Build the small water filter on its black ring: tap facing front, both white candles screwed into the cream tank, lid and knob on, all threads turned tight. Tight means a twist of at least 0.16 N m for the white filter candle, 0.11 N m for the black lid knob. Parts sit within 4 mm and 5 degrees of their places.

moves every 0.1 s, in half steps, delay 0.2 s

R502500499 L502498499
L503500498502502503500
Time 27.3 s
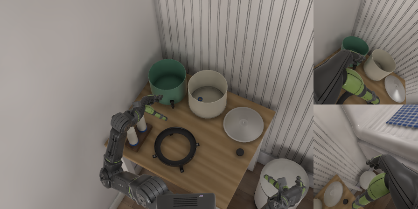C559 R579854374487561579597524497096t515488623i521606624m504606625r487607622l472604602e612846289 L471873464584553508518487403096t515512623i521394624m504394625r487393622l472396602e413910403

L508504497505506506500
L513510498507510512500
R502498499 L518514497512516519500
L522518496517520522500
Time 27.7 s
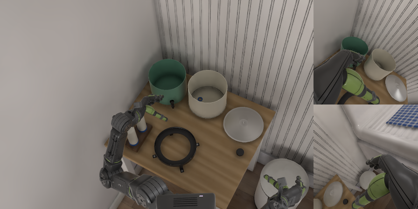C559 R579854374488561579597524497096t515488623i521606624m504606625r487607622l472604602e612846289 L472874463583556507515489402096t515512623i521394624m504394625r487393622l472396602e413910403

L525520494521520524500
L525520494522520523500
L525522494524520522500
L525524494524522519500
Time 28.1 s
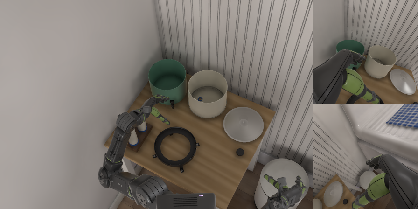C559 R579854374488561579597524497096t515488623i521606624m504606625r487607622l472604602e612845289 L476879463573568504502504400096t515512623i521394624m504394625r487393622l472396602e412909403

L522522493526522518500
L524522492526520515500
L524522492528520514500
L524522492530522513500
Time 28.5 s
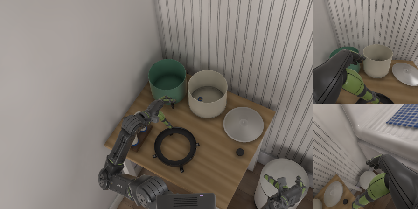C559 R579854374488561579597524497096t515488623i521606624m504606625r487607622l472604602e612845289 L481884462563577507484522404096t515512623i521394624m504394625r487393622l472396602e412911400

L524524492528522511500
L522524493529520508500
L522524493529520506500
L523526490531520504500
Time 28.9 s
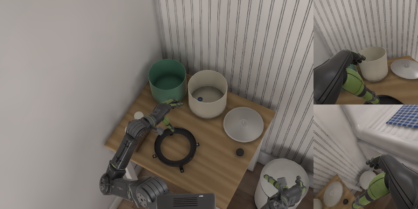C559 R579854374488561579597524497096t515488623i521606624m504606625r487607622l472604602e612845289 L486891461557581516465541416096t515512623i521394624m504394625r487393622l472396602e413916394

L523526490531522502500
L521524492532522499500
L520526493532520499500
L521526492532520496500
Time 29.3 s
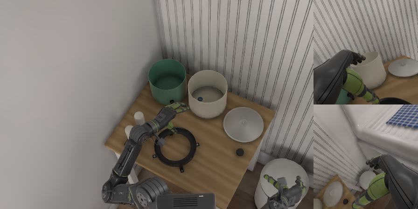C559 R579854374488561579597524497096t515488623i521606624m504606625r487607622l472604602e612845289 L490896459558578524453556432096t515512623i521394624m504394625r487393622l472396602e414920387

L521526492531522494500
L521526494530522493500
L521526494530522490500
L516522495526518491500
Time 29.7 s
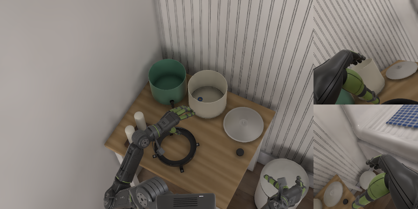C559 R579854374488561579597524497096t515488623i521606624m504606625r487607622l472604602e612845289 L495902458565569532446571454096t515512623i521394624m504394625r487393622l472396602e416923379

L512516496520512493500
L508510497512508496500
hold
hold
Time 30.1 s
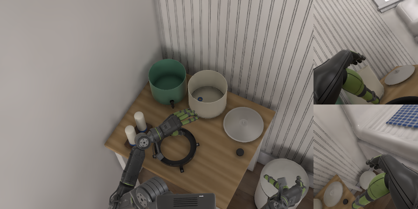C559 R579854374488561579597524497096t515488623i521606624m504606625r487607622l472604602e612845289 L498906458573559535447581474096t515512623i521394624m504394625r487393622l472396602e422928375

hold
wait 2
L502496499
hold
hold
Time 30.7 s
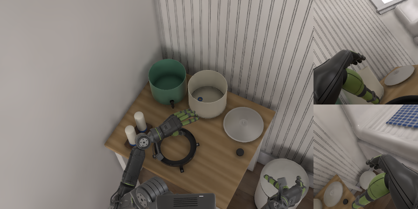C559 R579854374488561579597524497096t515488623i521606624m504606625r487607622l472604602e612845289 L498906458573559535447581474096t515512623i521394624m504394625r487393622l472396602e422928375

hold
R502494499 L502494499
R502482499e500482500 L502482499e497480500
R502466499e500466500 L500464500e499462498
R502452499e500454500 L502452499e498454501
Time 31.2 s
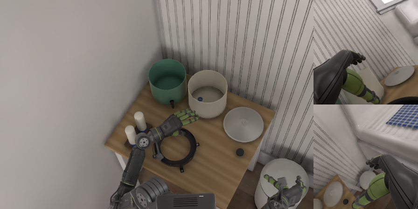C559 R579853374488561579597524497096t515488623i521606624m504606625r487607622l472604602e612845289 L498905458573559535447581474096t515512623i521394624m504394625r487393622l472396602e422928375

R502446499e498452501 L502446499e496454505
R502448499e498454501 L502448499e496456505
R500456500e500458500 L500454500e498458501
R500462500e500460500 L502460499e502460499
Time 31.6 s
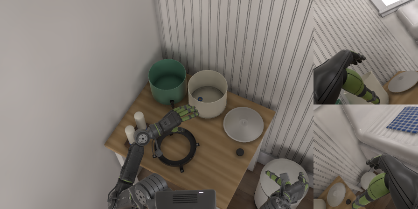C559 R579842374488560579597524497096t515488623i521606624m504606625r487607622l472604602e612836289 L498894458573559535447581474096t515512623i521394624m504394625r487393622l472396602e421919376

R502460499e500460500 L502460499e502460499
R500466497e502464499 L502464499e504462495
R500478497e500474497 L500478500e505470494
hold
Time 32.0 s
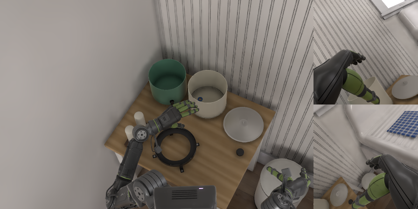C559 R579833374488561579597524497096t515488623i521606624m504606625r487607622l472604602e612827289 L498886458573559535447581474096t515512623i521394624m504394625r487393622l472396602e421910376

hold
hold
hold
hold
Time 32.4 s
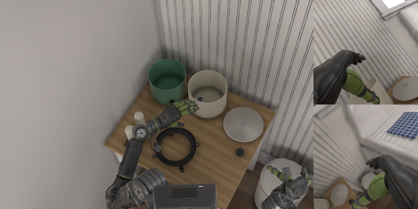C559 R579832374487561579597524497096t515488623i521606624m504606625r487607622l472604602e612824289 L498884458573559535447581474096t515512623i521394624m504394625r487393622l472396602e422906375

R502498499 B499501504
B497503514
B493506528
B489509543
B486511555
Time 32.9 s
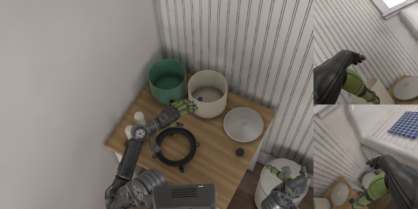C559 R577832376485560578597524500096t515488623i521606624m504606625r487607622l472604602e611824294 L494884458572559537447581473096t515512623i521394624m504394625r487393622l472396602e418906372

B483512564
B482513570
B481514572
B482514570
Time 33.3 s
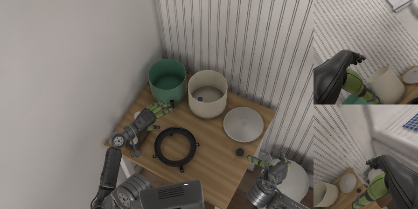C559 R560832388474561575596524514096t515488623i521606624m504606625r487607622l472604602e607824309 L466884457566559547452581466096t515512623i521394624m504394625r487393622l472396602e405906362

B483513565
B485511558
B488509547
B492507534
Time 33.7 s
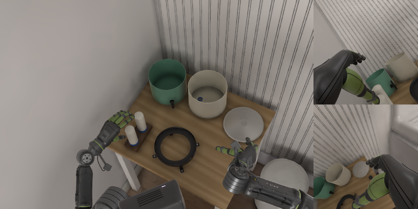C559 R534832400459561568591524534096t515488623i521606624m504606625r487607622l472604602e597824333 L428884447554559560461581456096t515512623i521394624m504394625r487393622l472396602e388906342

B496504519
hold
L504498502
hold
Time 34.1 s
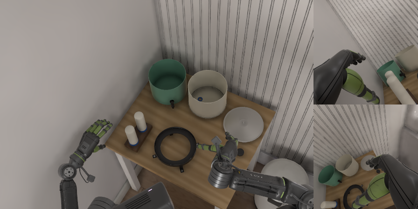C559 R520832403452561563587524543096t515488623i521606624m504606625r487607622l472604602e590824344 L409884439548559566466581452096t515512623i521394624m504394625r487393622l472396602e381906330

hold
hold
hold
hold
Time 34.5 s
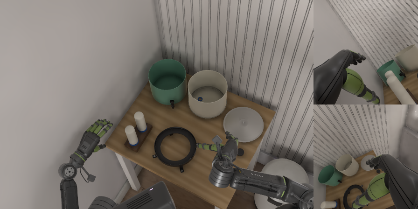C559 R521832404452561563587524543096t515488623i521606624m504606625r487607622l472604602e590824344 L410884439547559565465581452096t515512623i521394624m504394625r487393622l472396602e381906330

hold
L519500516497496502500t500490501i500510501m500511500r500511500l500508504
L539502536494492505500t500489501i500512501m500512500r500512500l500509505
L556504555492490506500t500487501i500513501m500512500r500512500
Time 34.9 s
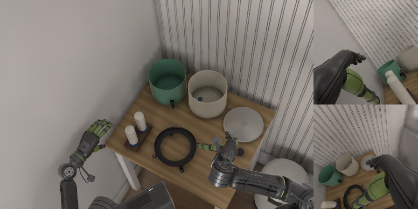C559 R520832404452561563587524543096t515488623i521606624m504606625r487607622l472604602e590824344 L410884440547559565466581452096t515512623i521395624m504394625r487393622l472396602e381906330

L568504567490488507500t500488500i500511500m500512500r500512500l501507503e511510574
L573504570489486508500t500488500i500511500m500512500r500512500l501509503e542522589
L576502571489484508500t500488500i500510500m500512500r500512500l501510502e566528595
L576504571488484507500t500488500i500511500m500512500r500512500l500514501e582526596
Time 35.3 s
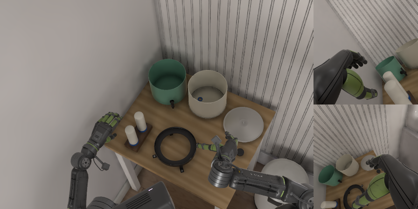C559 R520832404452561563587524543096t515488623i521606624m504606625r487607622l472604602e590824344 L424886454538567564466574443065t515494624i521414626m504413625r488413622l473408608e383908346

L574504572488486507500t500489500i500512500m500512500r500512500l500511500e592516593
L575504574486486508500t500491500i500511500m500510500r500507500l500511500
L577504572486484508500t500497500i500506500m500505500r500505500l500504500
L576506571486484505500t500498500i500503500m500503500r500503500l500504500
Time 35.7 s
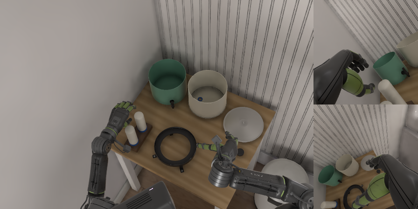C559 R521832404452561563587524543096t515488623i521606624m504606625r487607622l472604602e590824344 L437888468529574561468567433041t515482624i521426626m504426625r488425622l473422609e396912362

L577506570486486505500t500501500m500501500e578478571
L576510571486486505500t500495499i500503499m500502499e560468570
L576512571486486505500t500497500i500500499m500501500e543458570
L576514571488486504500t500495499i500502499e537450572
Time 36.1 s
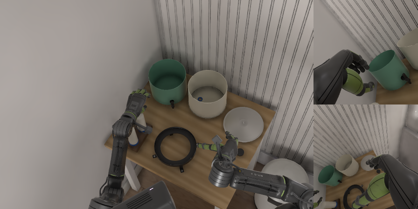C559 R521832404452561563587524543096t515488623i521606624m504606625r487607622l472604602e590824345 L453890484519581555473558423034t515479625i521430626m504430625r488429622l473427609e415909379

L574514572488486504500t500500501i500498500m500499500e540444570
L573518570485486504500e541434572
L569518566488488504500t500501500e538428567
L545528544492492503500e521450542
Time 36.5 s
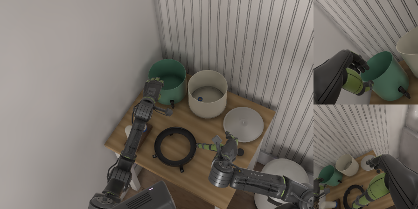C559 R521832404452561563587524543096t515488623i521606624m504606625r487607622l472604602e590824344 L471894502510588547481548414031t515476625i521431625m504430625r488429622l473427609e426895398

L520536517496496501500e511482514
L505528504e503498500
hold
hold
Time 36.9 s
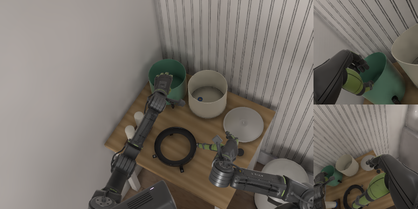C559 R521832404452561563587524543096t515488623i521606624m504606625r487607622l472604602e590824344 L477901508506590544484544412031t515476624i521430625m504430625r488429622l473427609e429888404

hold
L502516496502498499500e496504498
L505534494504496499500e492506496
L502540496
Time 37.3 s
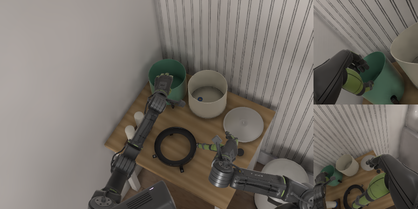C559 R521832404452561563587524543096t515488623i521606624m504606625r487607622l472604602e590824344 L477901508507590544484545412031t515476624i521430625m504430625r488429622l473427609e429888404

L502536499
L500538497
L499538498
L499534498
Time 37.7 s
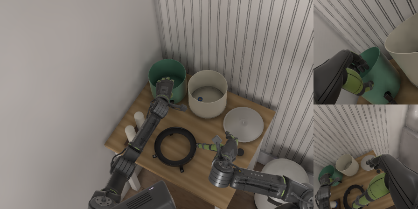C559 R521832404452561563587524543096t515488623i521606624m504606625r487607622l472604602e590824344 L478910508506589546485546412031t515476624i521430625m504430625r488429622l473427609e428890402

L499528498
L499516498
L499504498
hold
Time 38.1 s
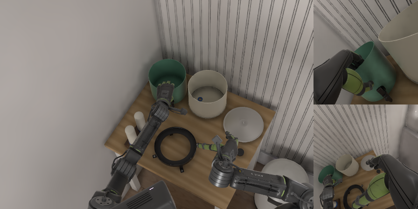C559 R521832404452561563587524543096t515488623i521606624m504606625r487607622l472604602e590824344 L478918508506589545485546412031t515476624i521430625m504430625r488429622l473427609e429892401

hold
hold
hold
L498496497
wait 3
Lt500496500i500503500m500504500r500505500l500504500
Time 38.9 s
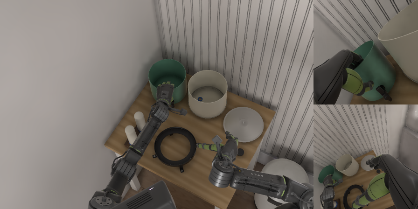C559 R521832404452561563587524543096t515488623i521606624m504606625r487607622l472604602e590824344 L477918508506589545485546412031t515476624i521430625m504430625r488429622l473427609e429892400

hold
Li500503500m500504500r500505500l500505500
Lt500497500i500503500m500504500r500505500l500505500
Lt500497500i500503500m500504500r500505500l500505500
Lt500497500i500503500m500504500r500505500l500506500
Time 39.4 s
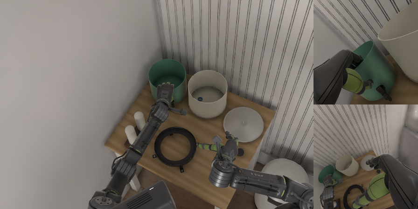C559 R521832404452561563587524543096t515488623i521606624m504606625r487607622l472604602e590824344 L477918508506589546485546412023t515472624i521433625m504434625r488435622l473433609e429892400

Lt500497500i500503500m500504500r500505500l500506500
Lt500497500i500503500m500504500r500505500l500506500
Lt500497500i500503500m500504500r500505500l500506500
Lt499496500i500504500m500504500r500506500l500506500
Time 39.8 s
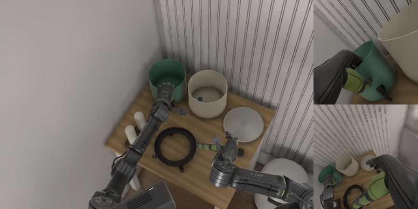C559 R521832404452561563587524543096t515488623i521606624m504606625r487607622l472604602e590824344 L477918508506589546485546412016t515469624i521437625m504439625r488441622l472439609e429892400

Lt499496500m500504500r500506500l500503500
Lt500496500i500504500m500505500l500500499
Lt500501500i500504500m500505500
Li500504500m500505500
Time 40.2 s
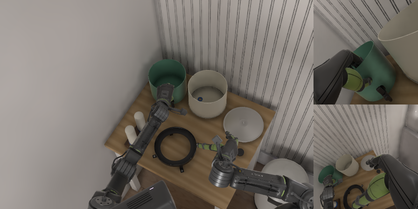C559 R521832404452561563587524543096t515488623i521606624m504606625r487607622l472604602e590824344 L478918508506589545485546412008t515466624i521441625m504444625r487448622l472444610e429892401

Lt500493498i500502499m500500499r500499500
Lt502481494i500507497m500502498
Lt502476491i499508496m500502497
Lt502483494i500506498m500502499l501500500
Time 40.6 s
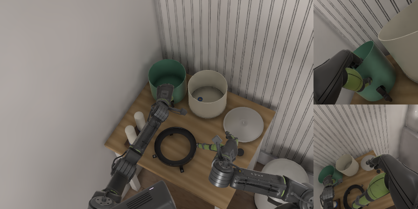C559 R521832404452561563587524543096t515488623i521606624m504606625r487607622l472604602e590824344 L477918508506589545485546412003t515464624i521444624m504448624r488448622l472443609e429892400

L499480498t502482493i499507498l501501500
L499448496t502479491i500509497m500502499
L493414488502504499500t502478490i499510496m500503498
L482392473504506499500t501474488i500511496m500504498l500502500
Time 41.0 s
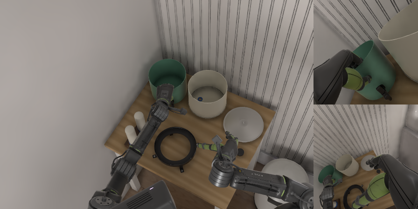C559 R521832404452561563587524543096t515488623i521606624m504606625r487607622l472604602e590824344 L477915507506590544485544412000t517462624i520445624m504449623r488448622l473443609e428891401

L470392457504510499500t501472486i500511495m501505498
L461402444503514500500t501471485i500512495l499503499e434500502
L456410438503516500500t501470485i499514494m501506497r500501500l499503499e427496500
L455414436503516500500i499513495
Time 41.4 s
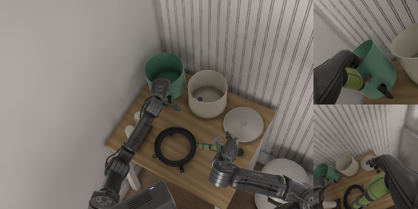C559 R521832404452561563587524543096t515488623i521606624m504606625r487607622l472604602e590824344 L473896501509589544480545413000t517460623i521446624m504450623r488448622l473443609e422891402

L455414434502516499500
L457416430502518499500
L460424423503520500500
L463438410503522500500
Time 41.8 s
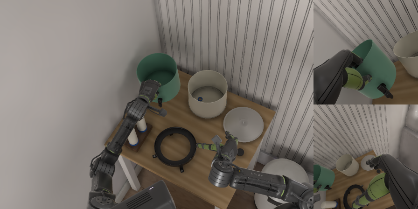C559 R521832404452561563587524543096t515488623i521606624m504606625r487607622l472604602e590824344 L464879487514589543470545416000t517460623i522445624m505450623r488449622l473444609e407890401

L472458399500524500500
L482478393502526499500
L496490391502526499500t500471485l500502500
L510494390502526499500
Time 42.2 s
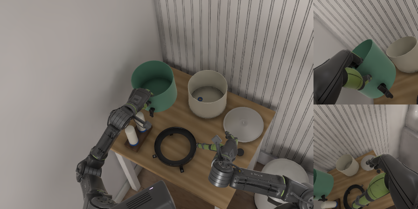C559 R520832404452561563587524543096t515488623i521606624m504606625r487607622l472604602e590824344 L458868467521590540456545422000t517460623i522445624m505450623r488449622l473444609e394888398

L526504395502526499500
L537520402502524499500
L537542412502520499500t499471485m500506496l500503499
L530564427502516499500
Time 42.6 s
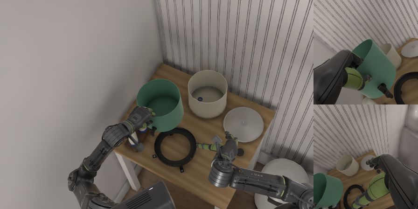C559 R521832404452561563587524543096t515488623i521606624m504606625r487607622l472604602e590824344 L461870444528590535442544432000t517460623i522446624m505450623r488449622l473445609e385890390

L526582441500514497500
L523590450500512497500
L517582460503510498500
L513564468503506498500
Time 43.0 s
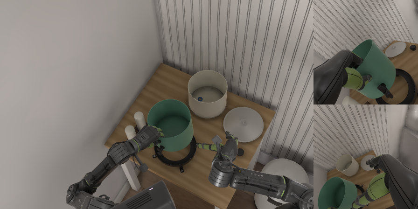C559 R521832404452561563587524543096t515488623i521606624m504606625r487607622l472604602e590824344 L469888429532590530434544440000t517460623i522446624m504450623r488449622l473445609e382900373

L509538478503504498500
L503514490
L500498497t498471486m500506497l501503499
hold
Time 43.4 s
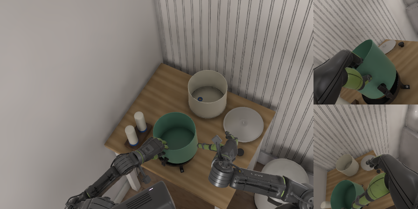C559 R521832404452561563587524543096t515488623i521606624m504606625r487607622l472604602e590824344 L471899424533590529432544442000t517460623i522446624m504450623r488449622l473445609e380903364

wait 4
L500494497
L500494497504500499500
Lt497471485m501507496l500502499
L500494497503500498500
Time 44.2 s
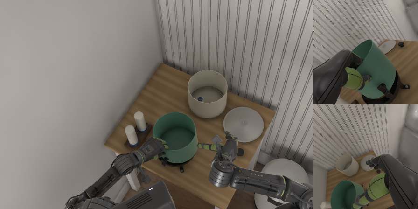C559 R521832404452561563587524543096t515488623i521606624m504606625r487607622l472604602e590824344 L471899424533590529432544442000t517460624i522445624m504450623r488449622l473445609e380903364

L499496498503500498500
L490504497510502500500
L482514496516502501500
L484518495514502499500
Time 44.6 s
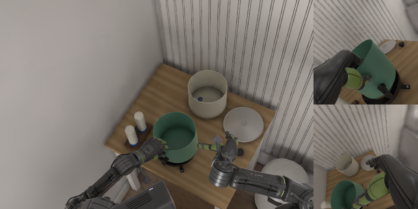C559 R521832404452561563587524543096t515488623i521606624m504606625r487607622l472604602e590824344 L470900424533589532431545444000t517460624i522446624m504450623r488449622l473445608e379903362

L491518494
L495512494504500499500
L498506494
L500500497498500501500
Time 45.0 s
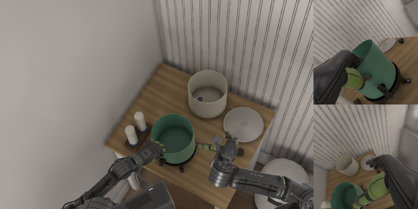C559 R520832404452561563587524543096t515488623i521606624m504606625r487607622l472604602e590824344 L468904424533587536430548447000t517460624i522446624m504450623r488449622l473445608e376902357

L504498502494500505500
L505498506494500505500
L505500506495500504500
L504502505497500502500
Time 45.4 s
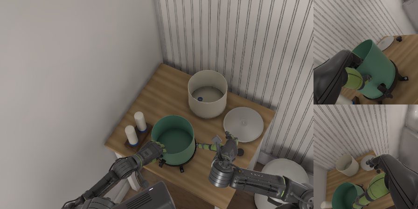C559 R521832404452561563587524543096t515488623i521606624m504606625r487607622l472604602e590824344 L468905424529590532429543444000t517460624i522446624m504450623r488449622l473445608e377902360

L503504500t496472486i498512495
L502502499
hold
hold
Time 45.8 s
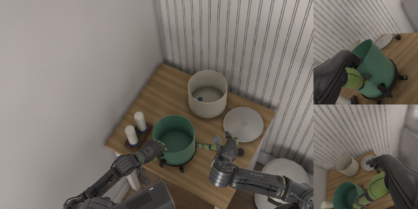C559 R521832404452561563587524543096t515488623i521606624m504606625r487607622l472604602e590824344 L469906425528591530428541443000t516460623i520445624m504450623r488449622l473445608e378902362

hold
L499496498
Li500513495m501508495
L499496498503500498500
hold
